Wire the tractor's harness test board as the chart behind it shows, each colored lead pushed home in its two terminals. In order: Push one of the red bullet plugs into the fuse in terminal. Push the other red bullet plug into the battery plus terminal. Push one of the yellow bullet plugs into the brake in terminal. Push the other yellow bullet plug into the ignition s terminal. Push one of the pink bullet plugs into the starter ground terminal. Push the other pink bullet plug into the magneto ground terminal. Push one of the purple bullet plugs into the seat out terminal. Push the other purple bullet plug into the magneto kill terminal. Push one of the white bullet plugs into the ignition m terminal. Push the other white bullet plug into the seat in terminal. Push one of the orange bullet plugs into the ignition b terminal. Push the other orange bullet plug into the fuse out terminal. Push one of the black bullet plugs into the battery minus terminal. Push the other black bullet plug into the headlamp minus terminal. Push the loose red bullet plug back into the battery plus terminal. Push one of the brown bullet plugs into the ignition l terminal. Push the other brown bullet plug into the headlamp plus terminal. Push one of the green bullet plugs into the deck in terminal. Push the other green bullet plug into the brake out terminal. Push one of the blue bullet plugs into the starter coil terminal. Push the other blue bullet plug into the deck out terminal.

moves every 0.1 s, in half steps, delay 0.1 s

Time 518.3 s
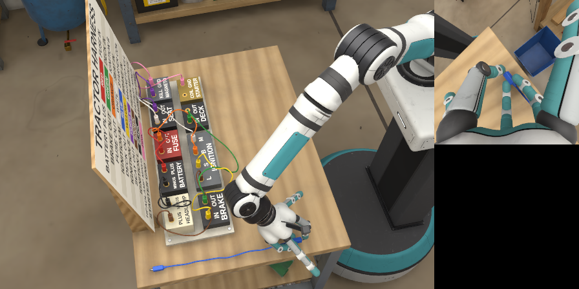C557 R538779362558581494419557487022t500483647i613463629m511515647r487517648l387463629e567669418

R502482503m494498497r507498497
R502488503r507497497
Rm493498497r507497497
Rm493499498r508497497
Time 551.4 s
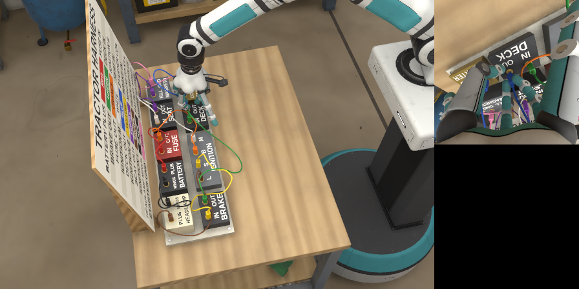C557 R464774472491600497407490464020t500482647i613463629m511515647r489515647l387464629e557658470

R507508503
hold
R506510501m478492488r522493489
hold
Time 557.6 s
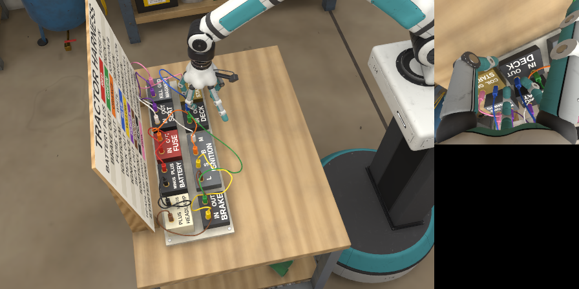C557 R472773475492600497407492464060t500462647i613463629m522531647r478531646l387464629e561653472

hold
R503498501
hold
R503498501
hold
R503498501
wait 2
R503478501
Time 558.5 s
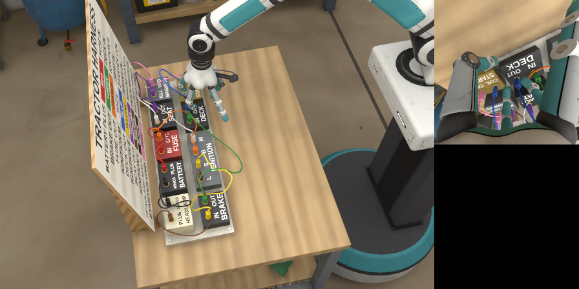C557 R472773475492600497407492464060t500462647i613463629m522531647r478531646l387464629e561652471

R506454501
R514430503
R523418506
R537412509
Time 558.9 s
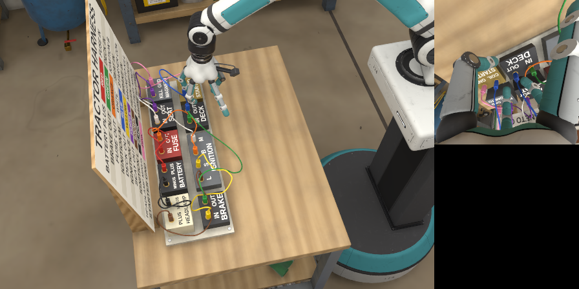C557 R474762475492600497407491464060t500462647i613463629m522531647r478531646l387464629e568645471

R553418510500500500500
R567428513
R579442517
R587456518
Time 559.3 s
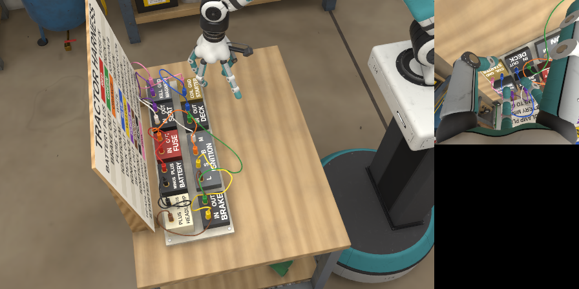C557 R486745477491600497407491464060t500462647i613463629m522531647r478531646l387464629e584633471

R590468519
R582480517
R571488515
R548494511
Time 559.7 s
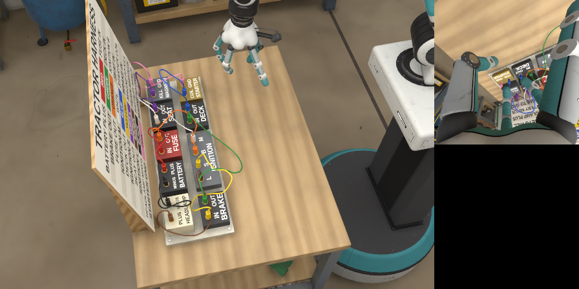C557 R505739481491600497407491464060t500462647i613463629m522531647r478531646l387464629e599626471

R529496507
R515498504
hold
hold
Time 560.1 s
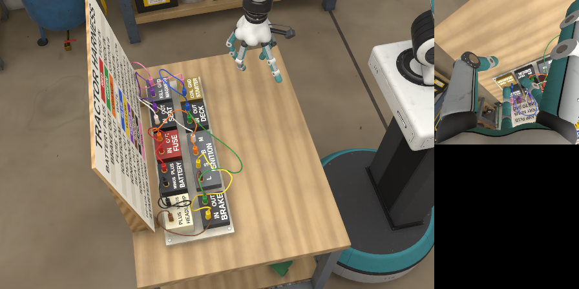C557 R510739482492600497407491464060t500462647i613463629m522531647r478531646l387464629e603625471

hold
hold
hold
hold
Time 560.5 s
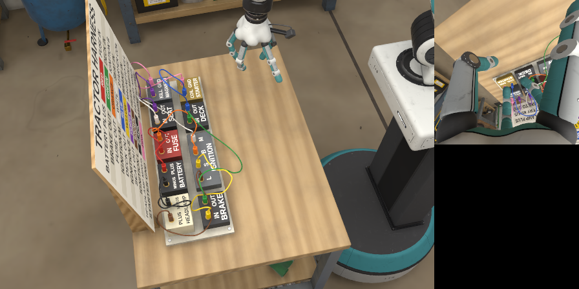C557 R510739482492600497407491464060t500462647i613463629m522531647r478531646l387464629e602625471

hold
hold
hold
hold
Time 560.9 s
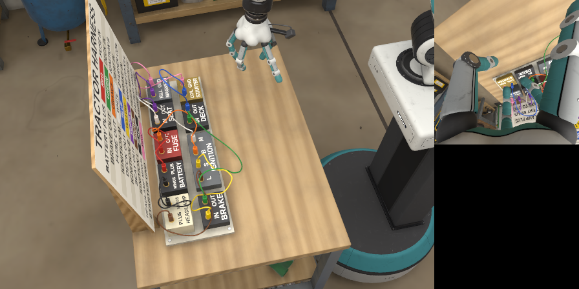C557 R510739482492600497407492464060t500462647i613463629m522531647r478531646l387464629e602625471

hold
hold
hold
hold
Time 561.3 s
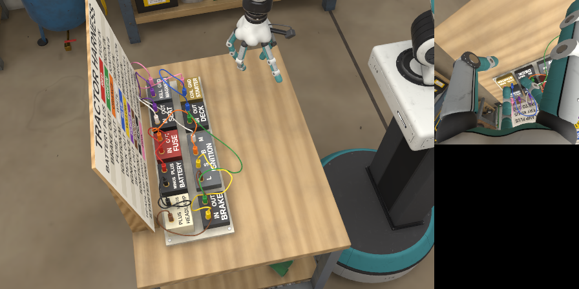C557 R510739482492600497407492464060t500462647i613463629m522531647r478531646l387464629e602625471

done
